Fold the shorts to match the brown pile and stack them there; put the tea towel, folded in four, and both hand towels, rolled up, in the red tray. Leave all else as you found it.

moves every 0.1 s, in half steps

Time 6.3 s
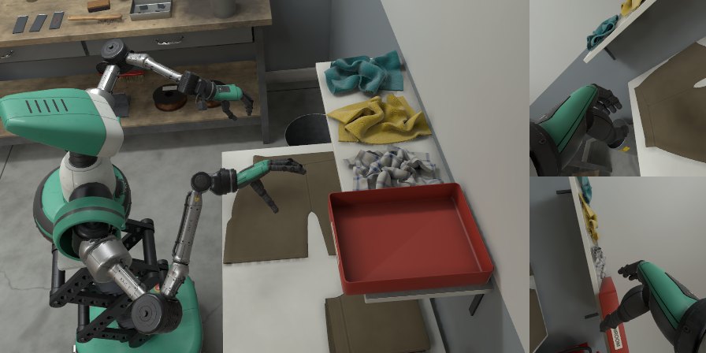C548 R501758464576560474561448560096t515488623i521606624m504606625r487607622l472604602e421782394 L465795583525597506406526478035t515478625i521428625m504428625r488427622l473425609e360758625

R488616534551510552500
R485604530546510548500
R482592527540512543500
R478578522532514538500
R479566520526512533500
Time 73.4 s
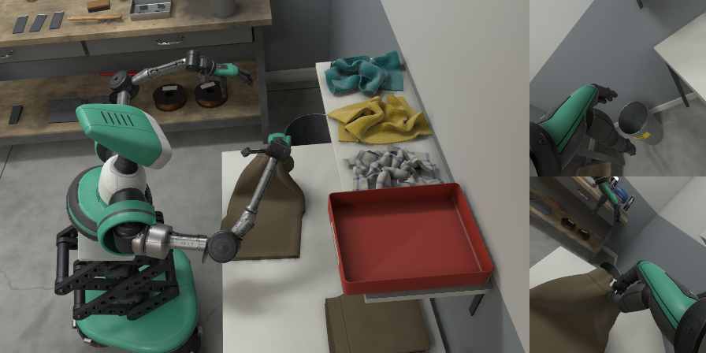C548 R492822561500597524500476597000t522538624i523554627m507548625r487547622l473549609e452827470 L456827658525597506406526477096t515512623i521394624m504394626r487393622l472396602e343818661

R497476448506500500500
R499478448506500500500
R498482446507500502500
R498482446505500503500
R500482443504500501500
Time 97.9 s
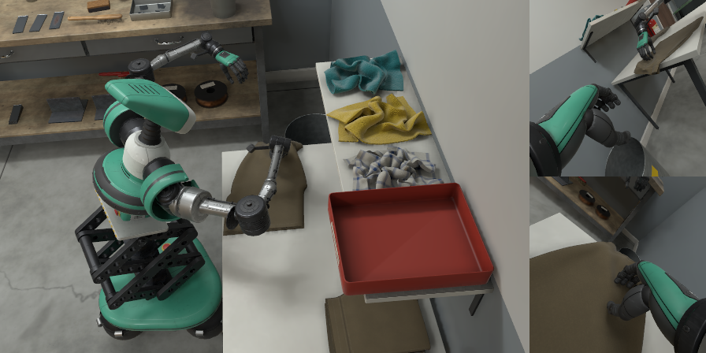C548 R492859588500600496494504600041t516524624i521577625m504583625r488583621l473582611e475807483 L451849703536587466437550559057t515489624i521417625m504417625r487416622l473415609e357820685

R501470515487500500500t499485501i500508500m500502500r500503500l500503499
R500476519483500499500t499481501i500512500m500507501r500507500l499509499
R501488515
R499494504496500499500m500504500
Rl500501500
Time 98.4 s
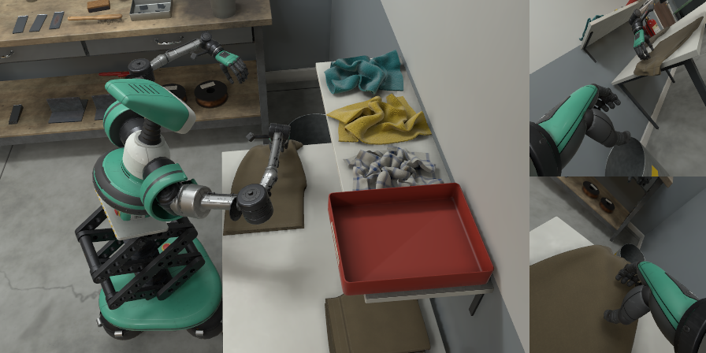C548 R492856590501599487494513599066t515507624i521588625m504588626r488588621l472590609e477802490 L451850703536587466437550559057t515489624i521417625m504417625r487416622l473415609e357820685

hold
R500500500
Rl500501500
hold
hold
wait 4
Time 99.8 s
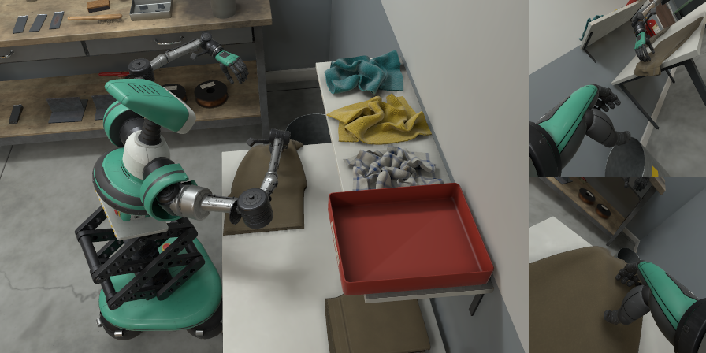C548 R491859593500600497494503600067t515506624i521588625m504588625r488588621l472591609e477806488 L451849703536587466437550559057t515489624i521417625m504417625r487416622l473415609e357820685

R499522503506500500500
R500516500
R499516498
R499512498
R499512498500500500500
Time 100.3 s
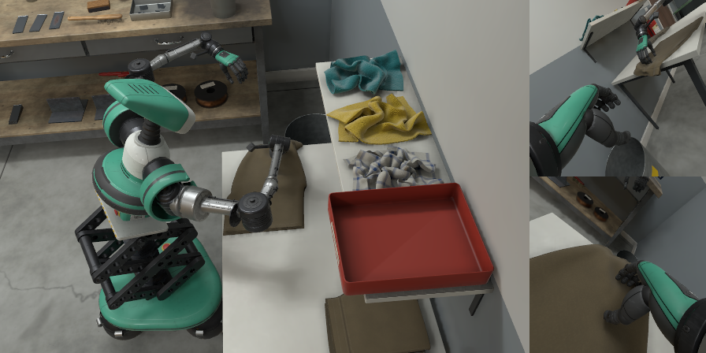C548 R491863593500600500494500600067t515505624i521588625m504588625r488588621l472591609e477808487 L451849703536587466437550559057t515489624i521417625m504417625r487416622l473415609e357820685

hold
hold
R501512496m500501501
R501512491i500501500
R502512487
R501512483
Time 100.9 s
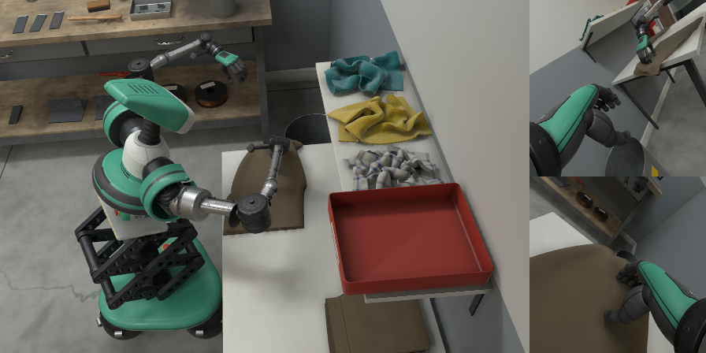C548 R491863592501600501494499600067t515507624i521589625m504589625r488588621l472591609e477808486 L451849703536587466437550559057t515489624i521417625m504417625r487416622l473415609e357820685

R501514478t500498500
R501514478
R501514478t500496500i500498500m500498500
R501514478m500497500
R501514478t501495500
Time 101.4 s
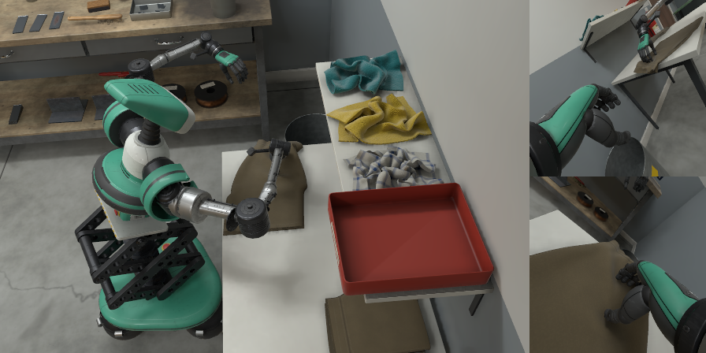C548 R492863588501600501494499600066t515508624i521589625m504590625r488588621l472591609e475809482 L451849703536587466437550559057t515489624i521417625m504417625r487416622l473415609e357820685

R499512479t501494500i500498501m500497501
R500512481m500497501
R501514485t501494500m500496501
Ri501498500
hold
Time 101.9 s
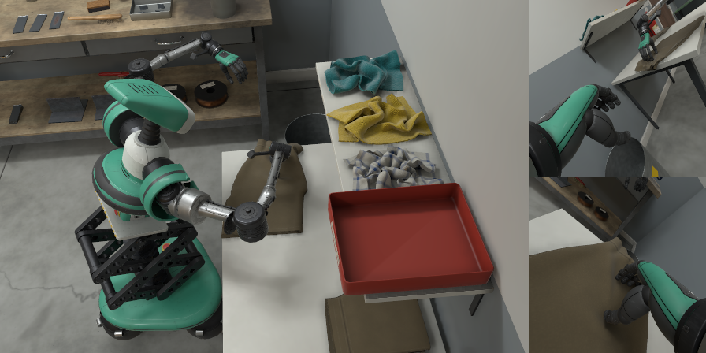C548 R492863585501600501494499600068t515505624i521587626m504588626r488588621l472591609e474810480 L451849703536587466437550559057t515489624i521417625m504417625r487416622l473415609e357820685

hold
Rt500496500m501497500
R500508494t500490499i500505500m501503500r500506500l500504498e501494502
R501500496494500502500t500490499i500506500m500504500
R500488500494500502500t500490499i500507500m500505500
R499472504494500500500i500506499m500504500l501500500
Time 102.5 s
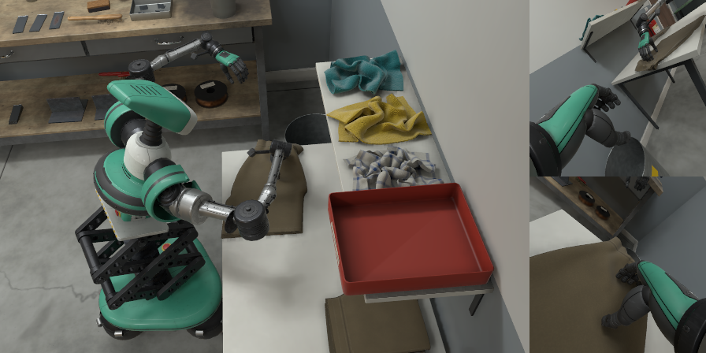C548 R492861585500600498494502600083t515495624i521594626m504592626r488594621l472594607e474809480 L451849703536587466437550559057t515489624i521417625m504417625r487416622l473415609e357821685

R497464510491500499500t500501501i500502500
R496466514487500500500t500505501i500499500
R499472522483500499500t500506501
R502476531478500499500t500504500
R501478542474500498500l499501500
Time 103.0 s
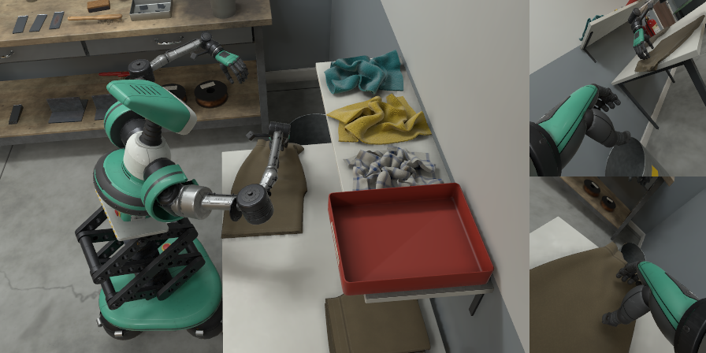C548 R492853590501599483494517598079t515500625i521594626m504594625r488594621l473593607e477802490 L451849703536587466437550559057t515489624i521417625m504417625r487416622l473415609e357821685

R500480551474500498500
R500482555474500498500l499501500e511466600
R498486558474500498500e502468601
R498492558474500498500e495472605
R500500555474500498500
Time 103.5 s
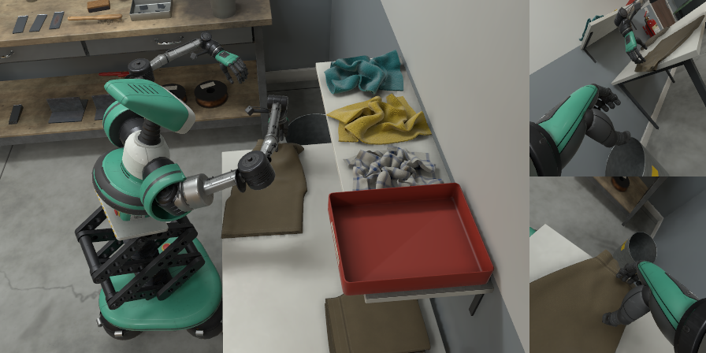C548 R492850604502591459494541591078t515500624i521594626m504594625r488594621l472595607e479794517 L451849703536587466437550559057t515489624i521417625m504417625r487416622l473415609e357820685

R500502557474500498500
R498508558474500498500
R498512558473500496500
R498518558475500496500
R497518554478500497500
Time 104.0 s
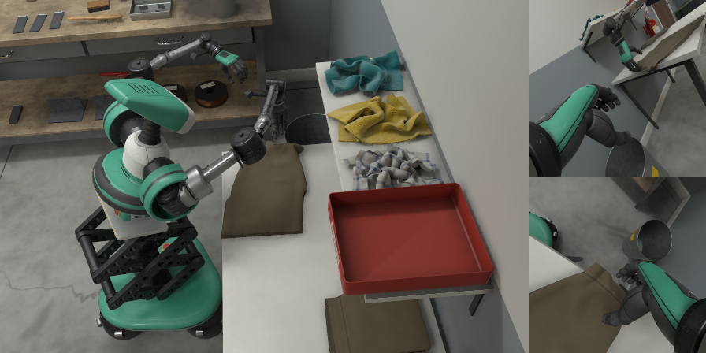C548 R491852618504580440495560580078t515500624i521594626m504594625r488594621l472595607e472796547 L451849703536587466437550559057t515489624i521417625m504417625r487416622l473415609e357820685

R498516543482500498500
R500510525489500499500
R501504508
R500500500
hold
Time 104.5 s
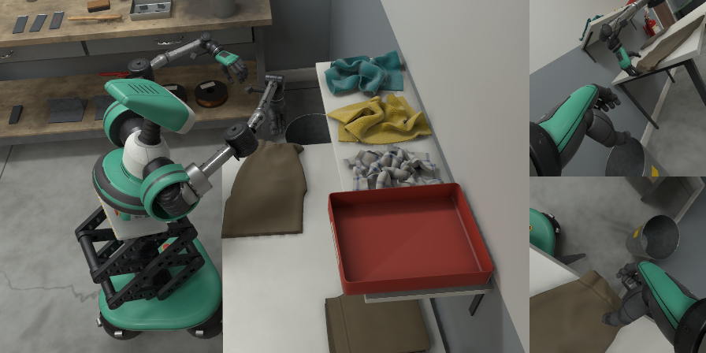C548 R491854624504574433495567574078t515500624i521594626m504594625r488594621l472595607e465802560 L451849703536587466437550559057t515489624i521417625m504417625r487416622l473415609e357820685

hold
R500508500
R497516499
R496526495e514520491
R496530495e517528488
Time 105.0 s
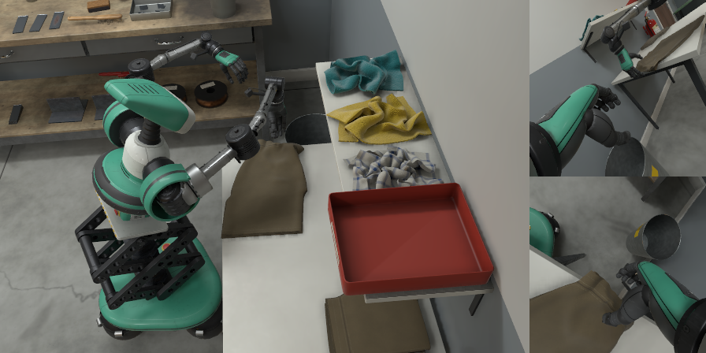C548 R491858623504574433495567574078t515500624i521594626m504594625r488594621l472595607e466803559 L451849703536587466437550559057t515489624i521417625m504417625r487416622l473415609e357820685

R497530492e516524486
R498526488e516514484
R498520482e518508477
R500518475
R499510473
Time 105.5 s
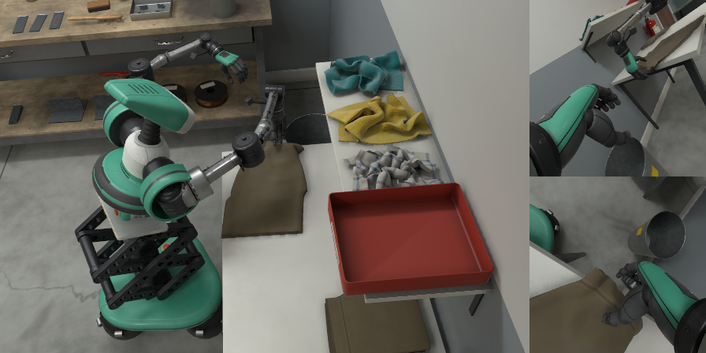C548 R490864619504574433495567574078t515500624i521594626m504594625r488594621l472595607e471807553 L451849703536587466437550559057t515489624i521417625m504417625r487416622l473415609e357820685

R501504472
R501498472
R501496472
R501494478
R500494487
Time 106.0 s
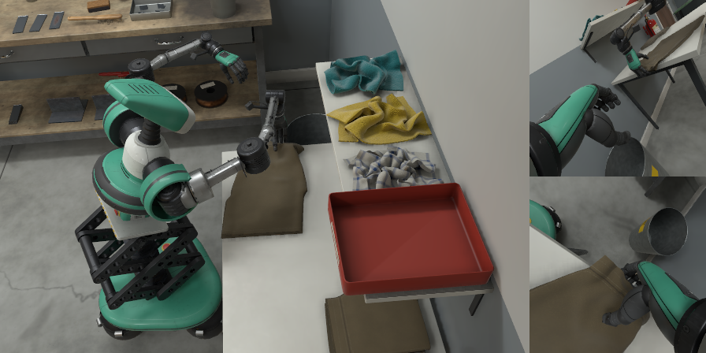C548 R491864612504575433495567574078t515500624i521594626m504594625r488594621l472595607e475806545 L451849703536587466437550559057t515489624i521417625m504417625r487416622l473415609e357820685

R498490494
R499484496
R499484498
R499488498
R499492498
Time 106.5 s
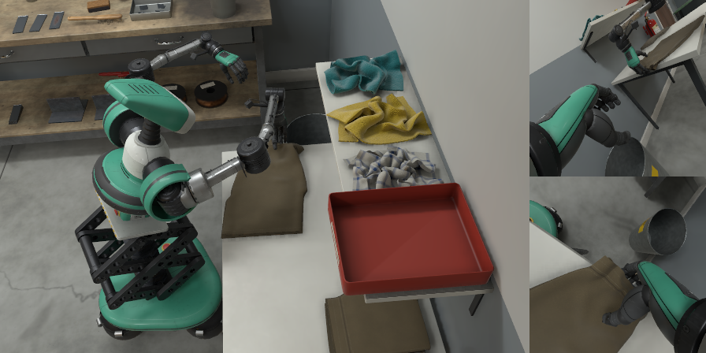C548 R491861611504574433495567574078t515500624i521594626m504594625r488594621l472595607e476805544 L451849703536587466437550559057t515489624i521417625m504417625r487416622l473415609e357820685

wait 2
R500500500
R500498500t500503500i500498500m500497500r500497500l500498501
R500494500t500505500i500496500m500495500r500494500l500496502
R500488500
R500486500t500505500i500496500m500495500r500494500l500496501
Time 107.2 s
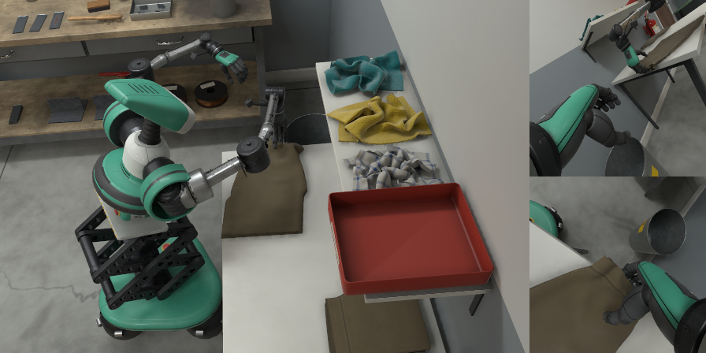C548 R491860611504574433495567574071t515504624i521590626m504590625r488589621l472591609e475804544 L451849703536587466437550559057t515489624i521417625m504417625r487416622l473415609e357820685

R500486500t500505500i500496500m500495500r500495500l500494501
Rt500505500i500496500m500495500r500495500l500494500
R499496498t500504500i500496500m500495500r500495500l500495500
R499498498t500504500i500495500m500495500r500495500l500496500
Rt500504500m500495500r500495500l500495500
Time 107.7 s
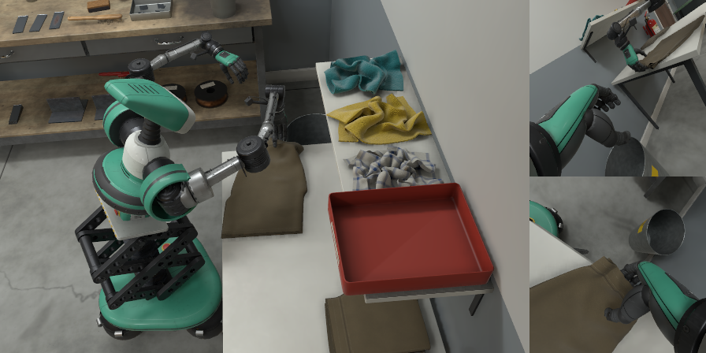C548 R491858611504574433495567574059t515510624i521585626m504583625r488583621l472583609e475804544 L451849703536587466437550559057t515489624i521417625m504417625r487416622l473415609e357820685

Rt500504500i500495500m500495500r500495500l500495500
Rt500504500i500495500m500495500r500495500l500495500
Rt500504500i500495500m500495500r500495500l500495500
R500500500t500504500i500495500m499495500r500495500l500495500
R500502500t500504500i500495500m499495500r500495500l500495500
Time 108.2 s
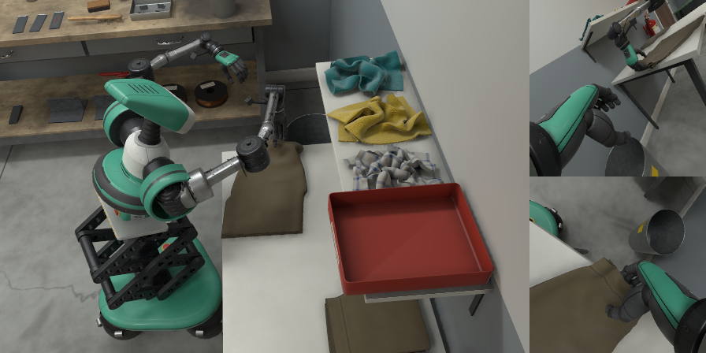C548 R491858611504574433495567574045t515516624i521578626m504575625r488575621l472575609e475804544 L451849703536587466437550559057t515489624i521417625m504417625r487416622l473415609e357820685

R500504500t500504500i500495500m500495500r500495500l500495500
R499504498t500504500i500494500m500495500r500495500l500495500
R499504498t500504500i500494500m500495500r500495500l500495500
R499504498t500505500i500494500m500495500r500495500l500495500
R500504500t500505500i500494500m500495500r500495500l500495500
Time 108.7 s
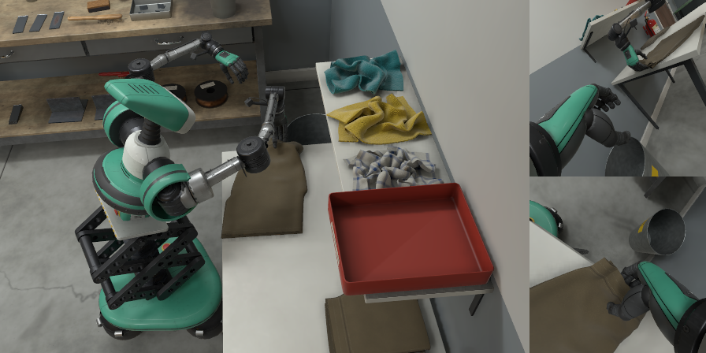C548 R491859611504574433495567574031t516522624i521569626m504567625r488567621l472567609e476804544 L451849703536587466437550559057t515489624i521417625m504417625r487416622l473415609e357820685

R500502500t499505500i500494500m500495500r500495500l500495500
R500502500t499505500i500494500m500494500r500495500l500494500
Rt500505500i500494500m500494500r500495500l500494500
R499502498t500505500i500494500m500494500r500495500l500494500
Rt500505500i500494500m500494500r500495500l501494500
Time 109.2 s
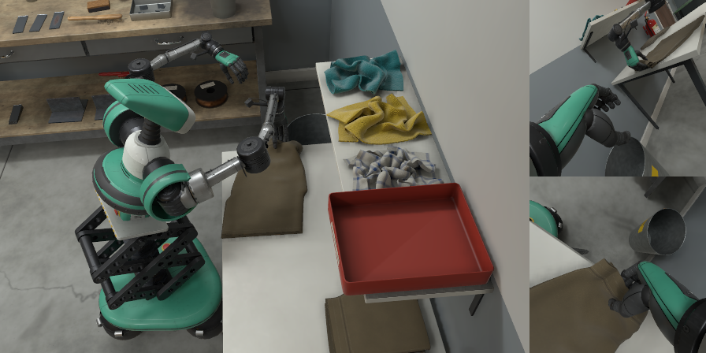C548 R491860611504574433495567574015t515530625i521560626m504559626r488560622l472559609e476805544 L451849703536587466437550559057t515489624i521417625m504417625r487416622l473415609e357820685

Rt500505500i500493500m500494500r500495500l501494500
Rt500505500i500493500m500494500r500495500l500494500
Rt500506499i500493499m500494499r500495500l500494500
Rt500506499i500492498m500494499r500495500
Rt500507499i500493498m500494499r500495500
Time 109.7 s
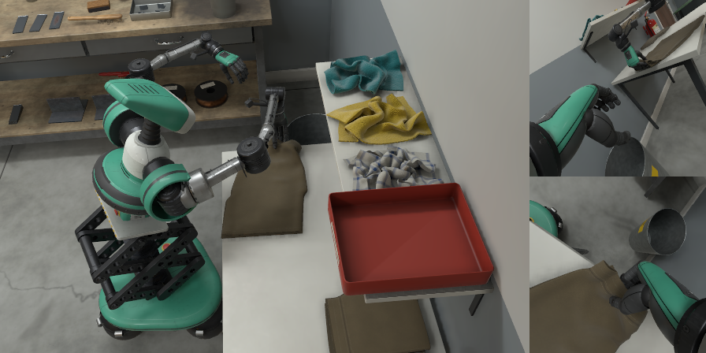C548 R491860611504574433495567574003t515534625i522553626m504551626r488553622l472550610e476805544 L451849703536587466437550559057t515489624i521417625m504417625r487416622l473415609e357820685

Rt501505499i499496499m500498499r500494500
Rt501514496i498492497m501496498
Rt502522492i498488495m501494496
Rt502524491i499486494m501493496
hold
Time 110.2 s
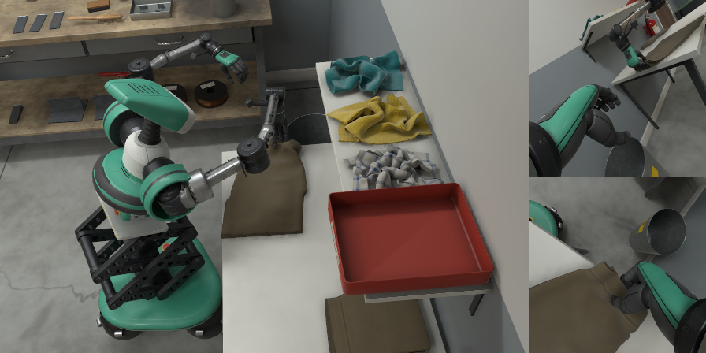C548 R491860611504574433495567574001t515535625i522552626m504551626r488548622l473549610e476805544 L451849703536587466437550559057t515489624i521417625m504417625r487416622l473415609e357820685

hold
Ri496487495
R498498501
R499492503502500499500
R500484506504500499500
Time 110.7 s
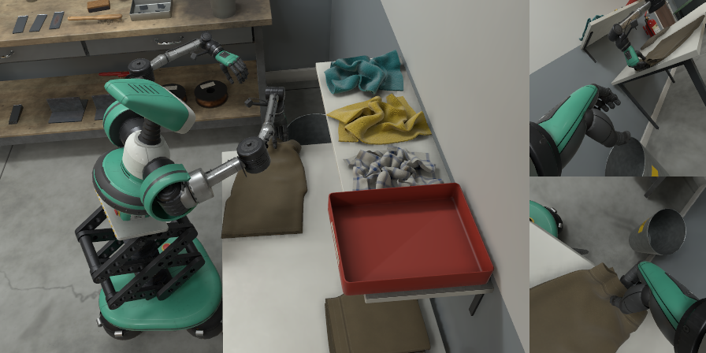C548 R491860612504575434495566575001t514535625i520551626m504551626r488548622l473549610e476805544 L451849703536587466437550559057t515489624i521417625m504417625r487416622l473415609e357820685

R500474506506502500500e498484494
R498466507511502501500e501480489
R499458504511502501500e501482485
R501454502511502501500e501482483
R499452496513502500500e504480473
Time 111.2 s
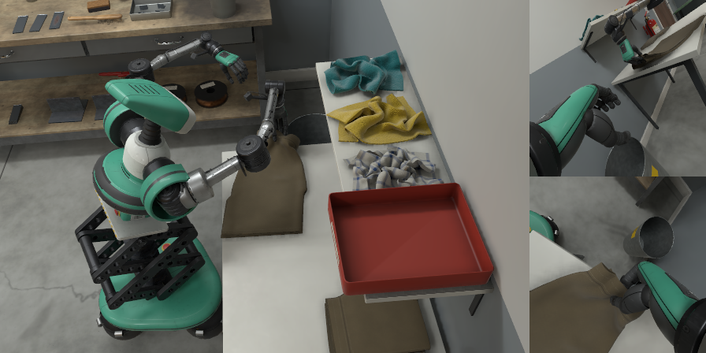C548 R491852613503579439496561579001t514535625i520551626m504551626r488548622l473549610e476800541 L451849703536587466437550559057t515489624i521417625m504417625r487416622l473415609e357820685

R499446490517500501500e508480461
R500442481518500502500e509482453
R502436474517500501500e507480447
R500436468517500501500e506480443
R498438463517500501500e507486439
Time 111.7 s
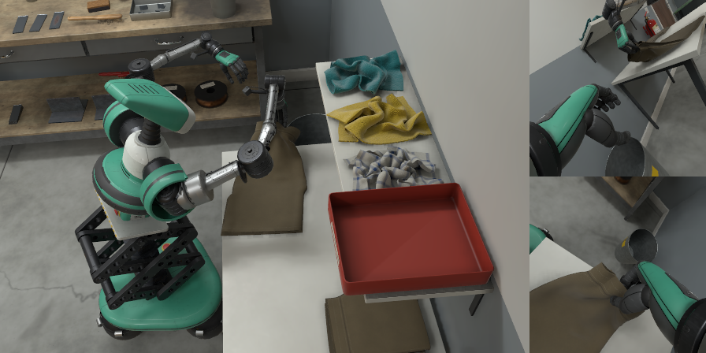C548 R491835609503589454496546589001t514535625i520551626m504551626r488548622l473549610e478795528 L451849703536587466437550559057t515489624i521417625m504417625r487416622l473415609e357820685

R499442460518500502500e504490437
R500446458520500502500e502488436
R502452455519500500500e500496432
R500456451517502501500e498500431
R500460445518502502500
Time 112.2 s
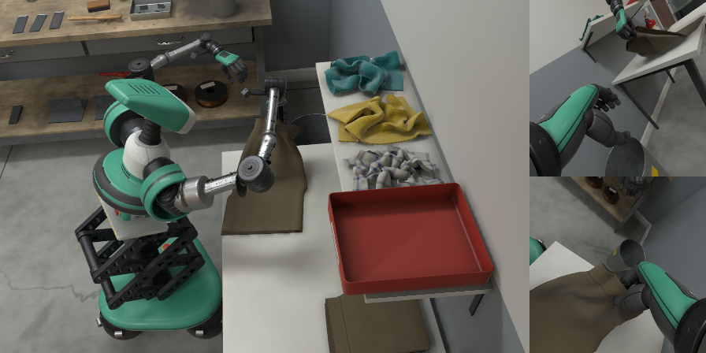C548 R491822597502595470496530595001t514535625i520551626m504551626r488548622l472549610e479793510 L451849703536587466437550559057t515489624i521417625m504417625r487416622l473415609e357820685

R500462439518500502500
R500464432517500501500
R502464430517500501500
R502466425520500502500
R502472423520500502500
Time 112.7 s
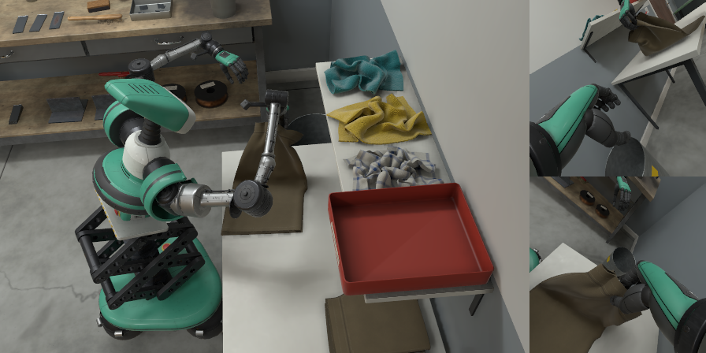C548 R492813580501599487496513599000t514535625i520551626m504551626r488548622l472549610e475798489 L451849703536587466437550559057t515489624i521417625m504417625r487416622l473415609e357820685

R501478422517500501500
R502482423517500501500e464524426
R502488425517500501500
R503494427515500501500
R503502427513500502500
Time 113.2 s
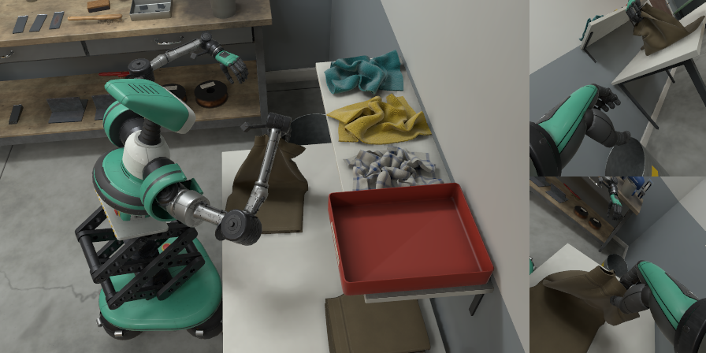C548 R493809560501600504496496600000t514536625i520551626m504551626r488548622l472549610e466805469 L451849703536587466437550559057t515489624i521417625m504417625r487416622l473415609e357820685

R502508425513500502500
R502516423513500502500
R502522423511500501500
R500526424511500501500
R500528426511500501500
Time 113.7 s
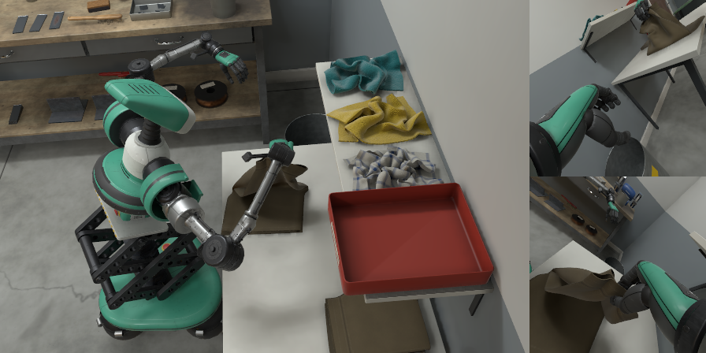C548 R493814540500599516497484599000t514536625i520551626m504551626r488548622l472549610e452814454 L451849703536587466437550559057t515489624i521417625m504417625r487416622l473415609e357820685

R502532430511500501500
R501534434511500501500
R501534441511500502500e451526474
R501532447511500501500
R501532453509500501500
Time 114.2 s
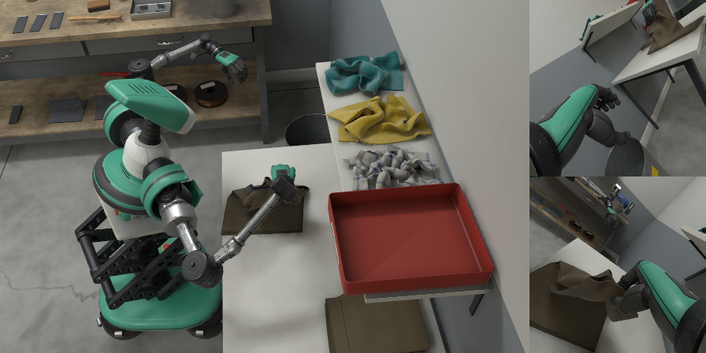C548 R494823524499596527497473596000t514536625i520551626m504551626r488548622l472549610e437821446 L451850703536587466437550559057t515489624i521417625m504417625r487416622l473415609e357820685

R500536458509500501500
R499538460506500500500
R500540462506500500500
R500542464506500500500
R499544466507500502500
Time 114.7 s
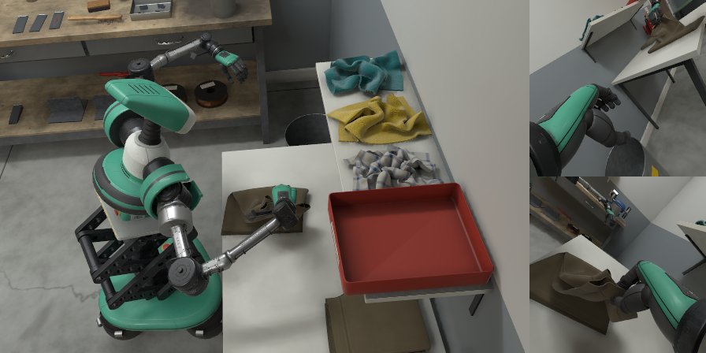C548 R495834514499594534497466594000t514536625i520551626m504551626r488548622l472549610e427824443 L451849703536587466437550559057t515489624i521417625m504417625r487416622l473415609e357820685

R499546471507498502500
R500548475506500500500e475516496
R500542481506500500500
R500530487
R500518494502500499500
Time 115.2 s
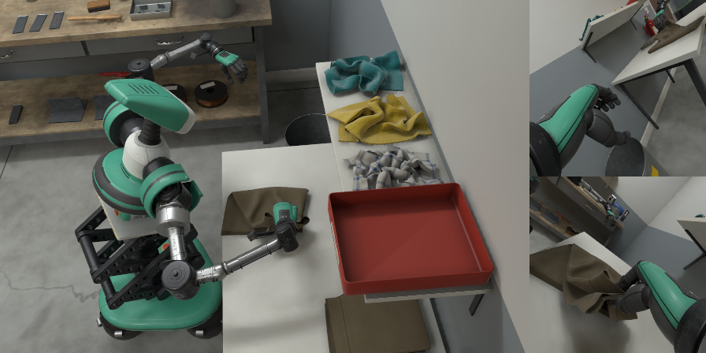C548 R495844508498592540497460592000t514536625i520551626m504551626r488548622l473549610e422827443 L451849703536587466437550559057t515489624i521417625m504417625r487416622l473415609e357820685

hold
hold
hold
hold
hold
